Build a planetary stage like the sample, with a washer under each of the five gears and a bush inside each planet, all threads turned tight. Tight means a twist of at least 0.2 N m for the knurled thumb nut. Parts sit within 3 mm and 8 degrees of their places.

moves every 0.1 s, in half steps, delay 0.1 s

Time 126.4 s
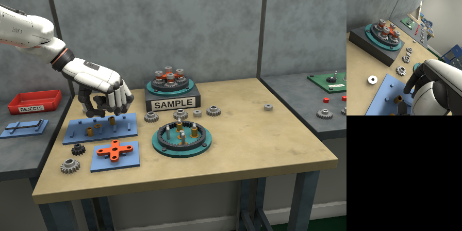C528 R448601441504600501600496507010t525544655i525590656m509562605r486558594l470555585e422514333

R501500498
R502502501
R505504503
R505506505
R504508505
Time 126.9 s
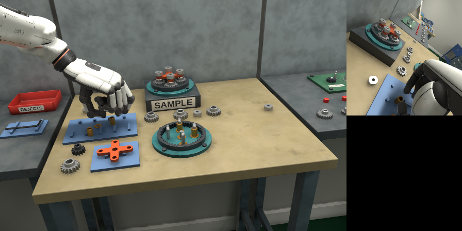C528 R449602442503600501600497507010t525544655i525590656m509562605r486558594l470555585e422514334

R502508501
R501508498
R499508498
R499510498
R499510498
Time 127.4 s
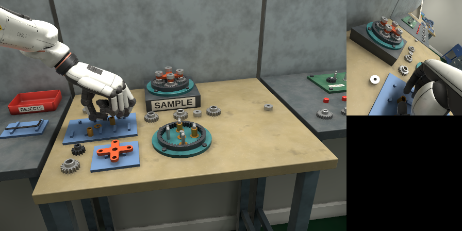C528 R449604443503600501600497507010t525544655i525590656m509562605r486558594l470555585e422515335

R501510498
R501508498
hold
R499500498
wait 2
Rt499501500i500499500
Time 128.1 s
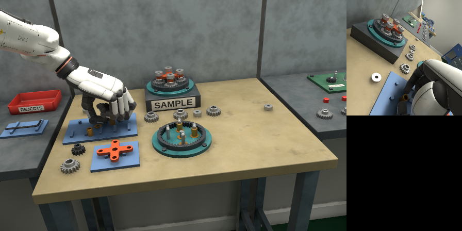C528 R449607442503600501600497507010t525544655i525590656m509562605r486558594l470555585e422516336

Rt499505500i500495500
hold
R502498499i500495500
Rt500503500i500495500
Ri500495500
Rt500499500i500498500
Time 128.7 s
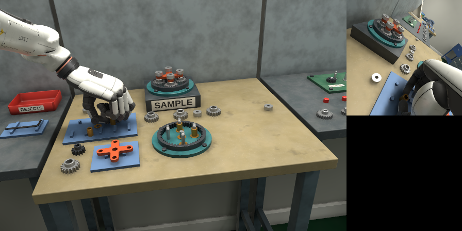C528 R449607443503600501600497507002t524549655i525583657m509562605r486558594l470555585e422516336

Rt501500498i501498498r499500499l501500499
Rt501504497i501495497m500500496r499500496l501501497
Rt501507496i501493496l501501496
Ri501494497m500500495r500500496l501501496
R507484494t501507498i501494498m500500495r500500496l501501496
R515466487r500501496
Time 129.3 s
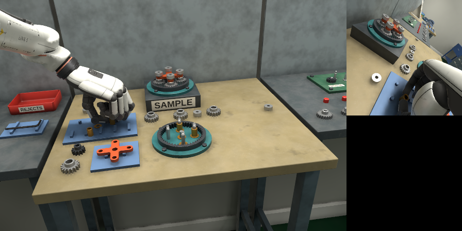C528 R449607443503600501600497507001t524550653i526582656m509562601r486557590l470556581e422516336

R538458473m500500496r500501496l500501497
R565464459i501493497m500500496r500501496l500501497
R581472449
R585476446m500500496r500501496l500501497
R586480445m500501496r500501496l500501497
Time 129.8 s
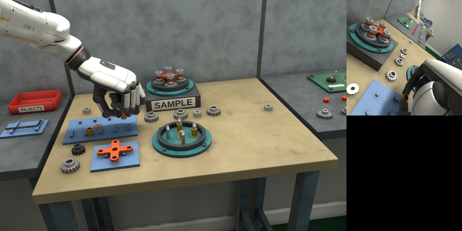C528 R464598433503600501600497507000t525550654i526582656m509562594r486558584l469558575e428508324

R586482445501500498500
R586480443m500502498r499502498
R586480443
R583484446
R583490446499500496500
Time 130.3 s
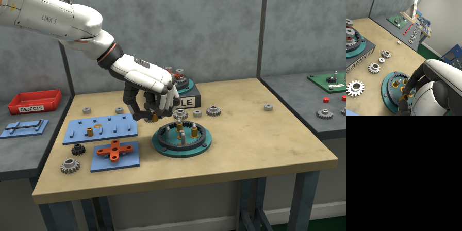C528 R485594420503600502600497507002t525550654i526582656m509564590r486560580l469559573e433503313

R563500458
R544514471
R523516485
R507506494
hold
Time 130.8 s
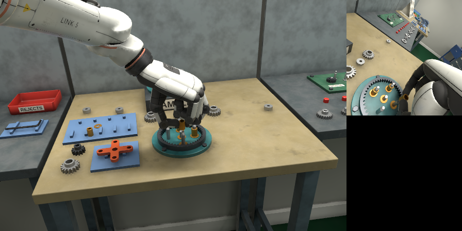C528 R501595410504600501600496508002t525550654i526582656m509564590r485560580l469559573e435501308

R499498498
hold
R500500500498502499500
R498502501493502498500
R498504501494500500500
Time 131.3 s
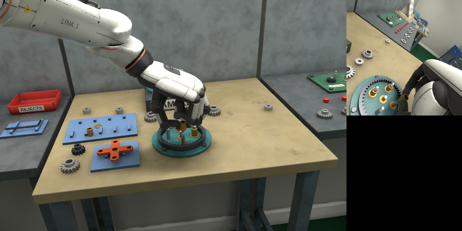C528 R501595410505600501600495507002t525550654i526582656m509564590r485560580l469559573e435502309

R500508500
R499510498
R499510498
R499508498
R499508498
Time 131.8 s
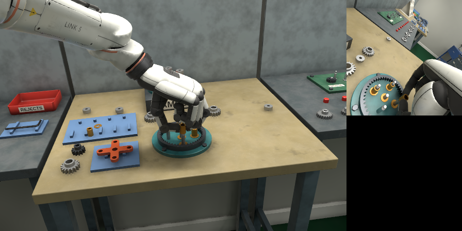C528 R501598410505600498600495507002t525550654i526582656m509564590r485560580l469559573e436503311

R499510498
R500510500
R500510500
R499508498
R499510498
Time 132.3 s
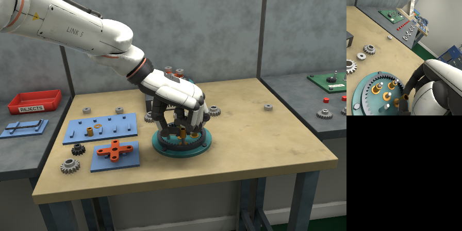C528 R501601410505600498600495507002t525550654i526582656m509564590r485560580l469559573e436503312

R499510498
R499510498
R499510498
R499508498
R499504498
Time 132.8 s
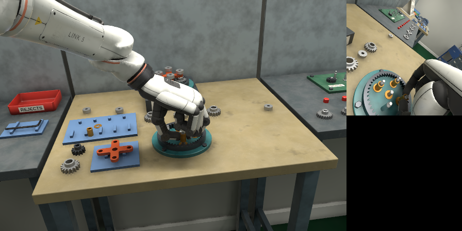C528 R501604410505600498600495507002t525550654i526582656m509564590r485560580l469559573e436503313

R499502498
hold
hold
hold
Rt500503499i501496498
Rt500501500i500499500
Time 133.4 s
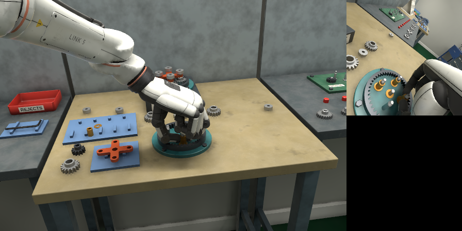C528 R501605410505600498600495507002t525550654i526582656m509564590r485560580l469559573e436503313

Rt500499500i500501500
Rt500499500i500502500
Rt500498499i500502499
Rt500497499i499502499
Rt500495500i499505500m500499505r500498503l500499502
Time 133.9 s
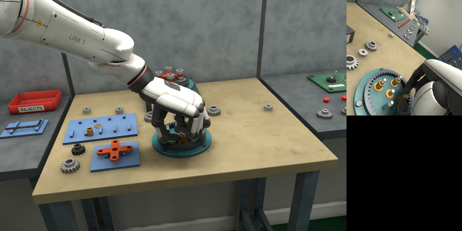C528 R501605410505600498600495507005t524548654i526584656m509564590r485560580l469559573e436503313

Rt500497500m500498510r500499505l500499505
Rt500499501m500497511r500499505l500498505
Rm500500508r500498509l502496505
R499486498m500500503r500498507l502497505
R499464498m500500503r500499507l501499506
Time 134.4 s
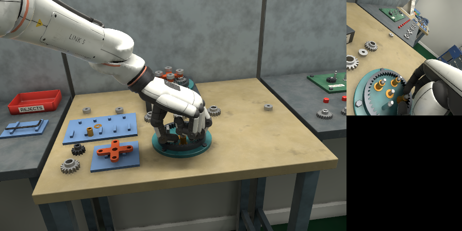C528 R501605410505600498600495507010t524544655i525589657m509562602r486557588l469555579e436503313

R489446505m500500503r500500503
R464442514500498500500m500500503r500500502
R437454526
R418482535500496500500
R408506542501496502500
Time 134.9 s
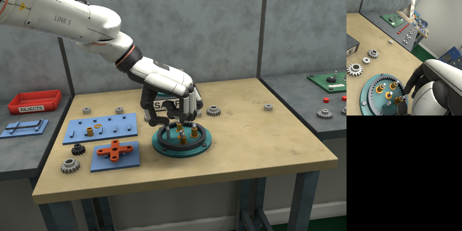C528 R491592415506600498600494508010t524545655i525589657m509561605r486557593l469555584e433502311

R402514544501496504500
R404514543
R403516541501496502500
R403516541501496502500
R405514541503496503500
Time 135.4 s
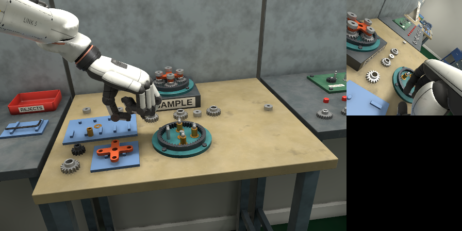C528 R464596427505600499599495512010t524545655i525589657m509561605r486557593l469556584e426506320

R406516543503496503500
R409518540501496504500
R420524534501496504500
R444528524
R470522512502498501500
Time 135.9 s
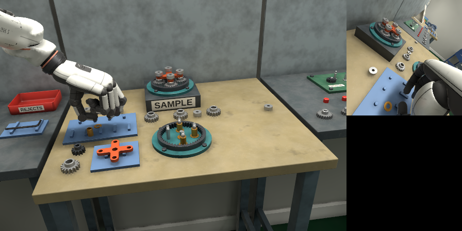C528 R440602438504600500599496514010t524545655i525589657m509561605r486557593l469556584e419512330

R489512505
R500500500501498502500
hold
R501498498
R502500499
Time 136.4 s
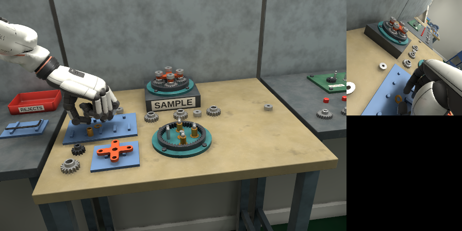C528 R438604439503600500599497516010t524545655i525589657m509561605r486557593l469556584e419512330

R503504503
R504506505501500502500
R504508505
R504506501
R502508499
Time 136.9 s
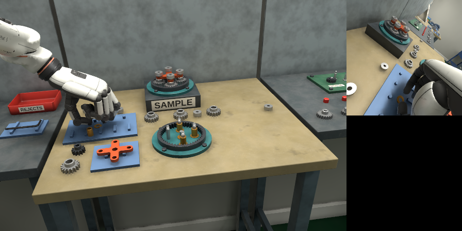C528 R438606440502600500599498516010t524545655i525589657m509561605r486557593l469556584e419513332

R499508498
R499508498
R502506499
R502502499
hold
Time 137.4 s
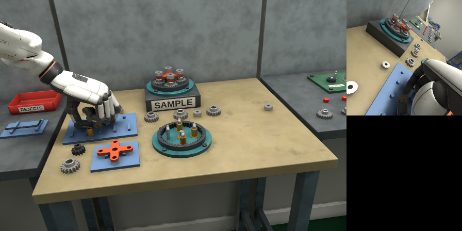C528 R438608440502600501599498516009t524545655i525589656m509561605r486557593l469556584e419513332

hold
Rt500503500i500497500
Rt500505500i501495500
hold
Rt500503500i501495500
Rt500498500i499500500
Rt500501498i500497498m500500499r500500499l501500499
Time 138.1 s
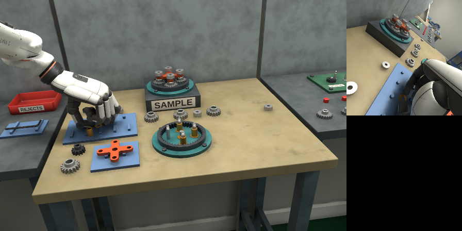C528 R438608440502600501599498516004t524549655i526585657m509561605r486557593l469556584e419513332

Rt501504497i501495497m500500496r500500496l501501496
Rt501507497i502492497m500500495
R501494498m500500495r500500496l501501496
R505476496500494500500t500506498i500494498m500500495r500500496l501501497
R512460492502486499500t500504499i500496499m500500496r500501496l501501497
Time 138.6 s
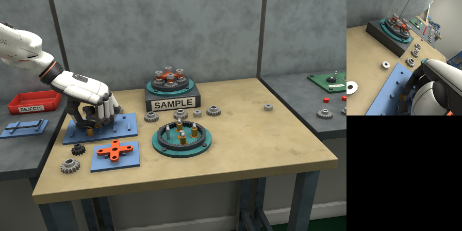C528 R438608440502600500599498516004t525548654i526584657m509561599r486557589l470557580e419513331

R529458486502476499500t500503499i500497499m500500496r500501496l500501497
R545470481500468500500i501496498m500500496r500501496l500501497
R554480477500464500500t501505498m500500496r500501496l500501497
R556484476500462500500i501495497m500501496r500501496l500501497
R557486474502464499500t501506497i501494497
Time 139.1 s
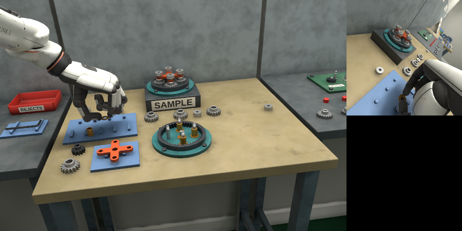C528 R447600437503600501592497539004t525548655i525584657m509562593r486558583l469558575e424506320

R558486476502464499500t500507497i501493497m500502498r499502498l500501498
R556488476502464499500m500502498
R558488476502464501500r499502499
R557488474502462501500t501507497
R555488474502464499500r500501499
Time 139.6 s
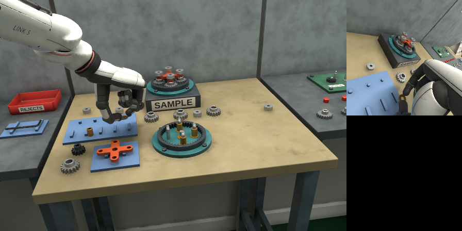C528 R463597431502600502572497569005t524548655i525584657m509564589r485560580l469560572e429500306

R554490477500466500500
R550490478500468500500
R549490480502470499500
R546492479502470499500
R544494480500470500500
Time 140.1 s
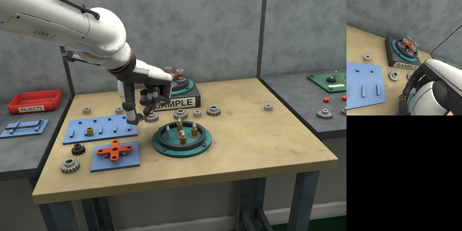C528 R477595425502600503547496588005t524548655i525584657m509564589r486561579l469560572e433499299

R543496482500472500500
R543498482500472500500
R541504483500470500500
R539512483502470499500
R528514488502478499500
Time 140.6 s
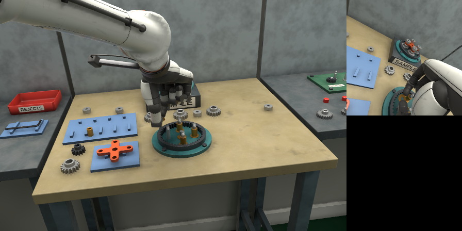C528 R489595420501600503521497598005t524548655i525584657m509564589r486561579l469560572e437500300

R513506494
R501498498500498500500
Rt500506498i501494497
Rt500503499i501497498
R498500499501500502500m500499501r500500501l501499501
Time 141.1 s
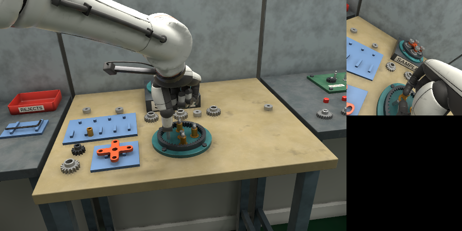C528 R492596419501600504511496599005t524548655i525584657m509564589r486561579l469560572e440500301

R498502499m500499502l501499502
R498506499m500499503r500499502
R499508498
R499510498
R499510498
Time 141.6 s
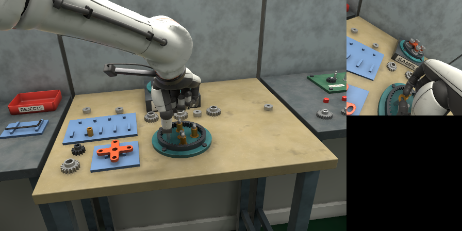C528 R492598419500600504511496599005t524548655i526584656m509563592r486560582l469559574e440500302

R499510498
R500508500
R499508498
R499510498
R499510498
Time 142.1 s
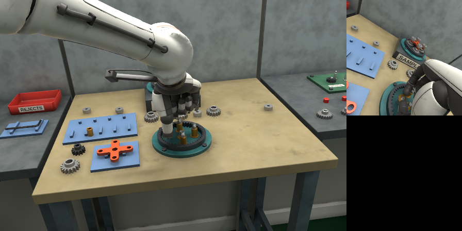C528 R492601419500600504511496599005t524548655i526584656m509563592r486560582l469559574e441501303

R499510498
R499510498
R499510498
R499508498
R500504500
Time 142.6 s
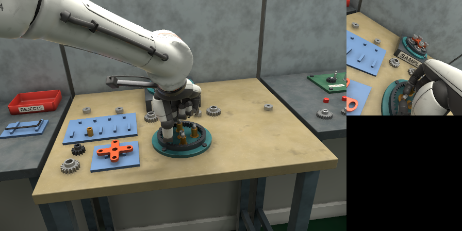C528 R492604419500600504511496599005t524548655i526584656m509563592r486560582l469559574e442501304

hold
R498500499
Rt501504498i500496498
Rt501505498i500495498m500500499r500501499
Rt501506498m500501498r500501498l500500499
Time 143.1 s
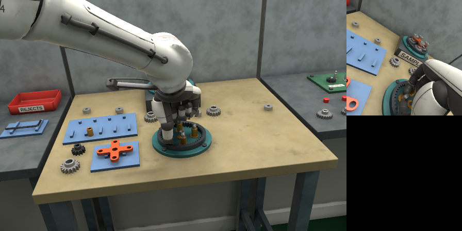C528 R492605419500600504511496599005t524548655i525584656m509563592r486560582l469559574e442501304

Ri501495498
Rl500501499
Rm500500499
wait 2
Rt501503499i501497499
Rt500501500i500499500
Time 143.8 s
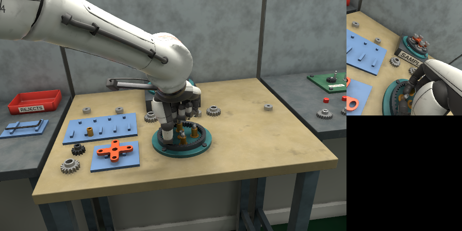C528 R492605419500600504511496599005t524548655i525584657m509564589r486561580l469560573e442501304

Rt500499500i500501500
Rt500498500i500502500
Rt500497500i500503500
Rt500497500i499504500m500499506r500499502l501497503
Rm500499508r500495505l500498504
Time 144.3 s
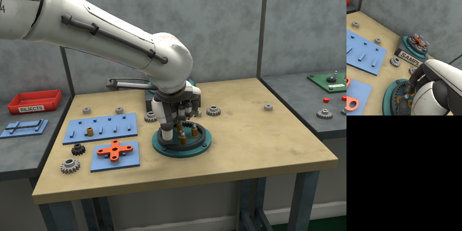C528 R492605419500600504511496599008t524546655i526586657m509564589r486561580l469560573e442501304

Rm500499506r500497509l501497508
Rm500500505
Rm499500506r500501505
R498494499m499500506
R492476500m499500507
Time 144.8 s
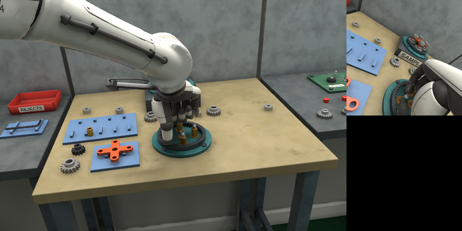C528 R492605419500600504511496599010t524544655i525589657m509562599r486557589l469556581e441501304

R476458503498498501500m500500503r500500502l501500502
R440460508498494501500m500500502r500500503
R409476515500490500500l500500502
R393490517500490500500m500500501l500500502
R391494518500490500500r500500501
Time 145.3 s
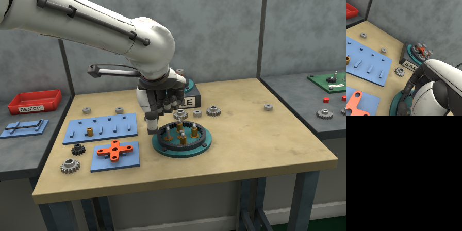C528 R480598421500600504507496600010t524544655i525590657m509562604r486558593l470556583e437500300

R389498518500490500500
R389498518500490500500
R393502517499490502500
R400506515499490502500
R425516513501492502500
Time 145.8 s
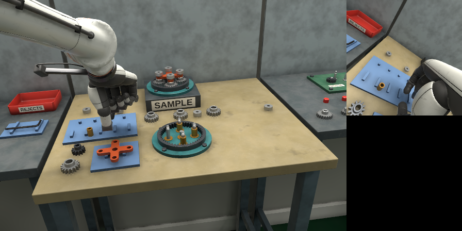C528 R450597426501600503497497600010t524544655i525590657m509561605r486558594l470556585e431499298

R450520508
R478514502501498502500
R496502499
hold
hold
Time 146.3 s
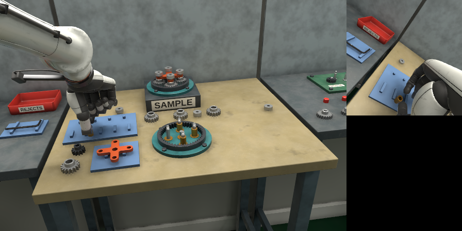C528 R438601428501600503493497600010t524544655i525590657m509561605r486558594l470556585e430499300

hold
hold
hold
R504498499
hold
hold
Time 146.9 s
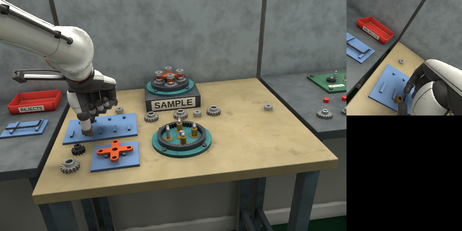C528 R438601428500600503493497600010t524544655i525590657m509561605r486558594l470556585e430499300

hold
R498502499
R494504500
R492506502
R494506502
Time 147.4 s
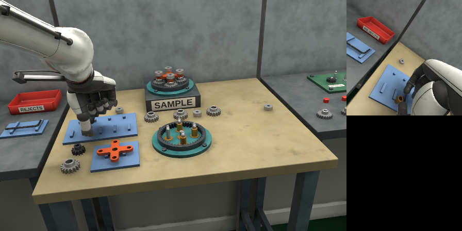C528 R437602429500600503493497600010t524544655i525590657m509561605r486558594l470556585e430499300

R498508501
R499510498
R501510498
R501508498
R502508499
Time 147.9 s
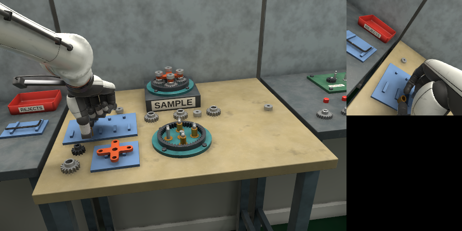C528 R437605429500600503493497600010t524544655i525590657m509561605r486558594l470556585e430499301

R500510500
R499508498
R499504498
hold
hold
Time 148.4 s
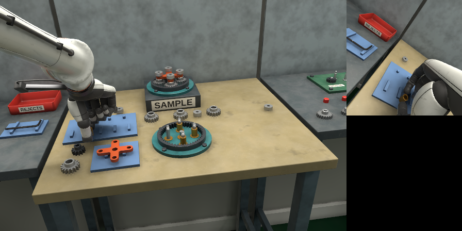C528 R437607429500600503493497600010t524544655i525590657m509561605r486558594l470556585e430500302

hold
Rt500505500i500495500
hold
Ri501494500
Rt500503500i501494500
Ri501494500
Rt500498499i500499499
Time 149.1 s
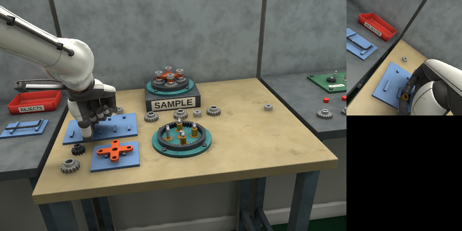C528 R437607429500600503493497600002t524549655i526583658m509561605r486558594l470556585e430500302

Rt500501498i500497498r500500499l501500499
R501500498t501505497i501495497m500500496r500500496l501500496
Rt501507497i501493497
Ri501494497m500500495r500500496l501501496
R501486498t501507498i501493497m500500495r500500496l501501496
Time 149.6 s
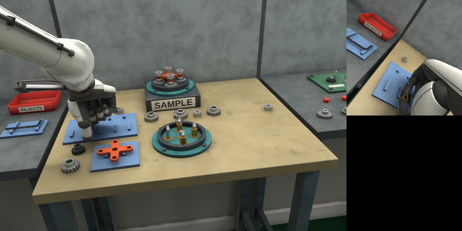C528 R437607429500600503493497600001t524549654i526582657m509562602r486557590l470556581e430500302

R503466497r500500496
R524454496502498499500m500500496r499501496l500501497
R556458491502494499500t501507497m500500496r499501496l500501497
R581470484501494502500
R593478483501494502500m500500496r500501496l500501497
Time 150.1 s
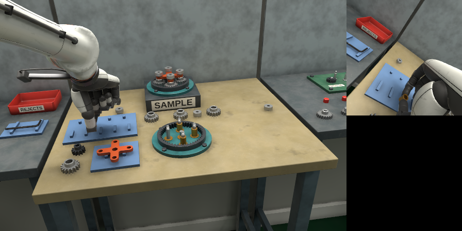C528 R443599428500600504491496600000t524550654i526581657m509562595r486558584l470558576e430499299

R597482482500494500500
R597484482500494500500m500501497l500501498
R597484482500494500500m500502498r500502498
R595486482500494500500
R593490483502494499500
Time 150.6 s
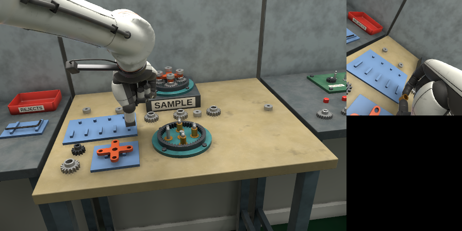C528 R471594423499600505485495599001t525550654i526581657m509563590r486560580l469559573e438500301

R591494483500494500500
R575502486500496500500
R553512489499496498500
R529514492499498498500
hold
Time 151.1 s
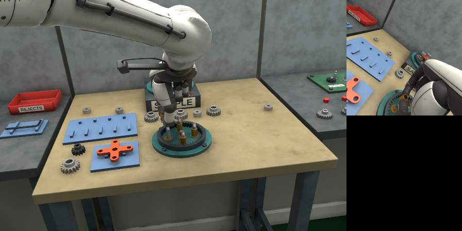C528 R490594420498600505480495598001t525550654i526581657m509564590r486560580l469559573e445502305

R501500498
hold
hold
R498498501502500499500
R498500501503500497500
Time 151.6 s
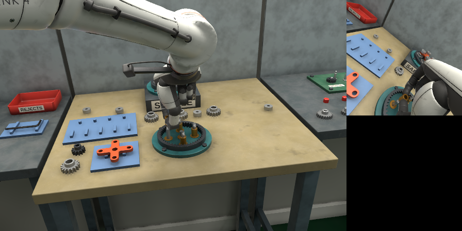C528 R492595419499600505480495598001t525550654i526581657m509564590r486560580l469559573e445503306

R498502499
R497506497502500499500
R499510498
R499510498
R499510498
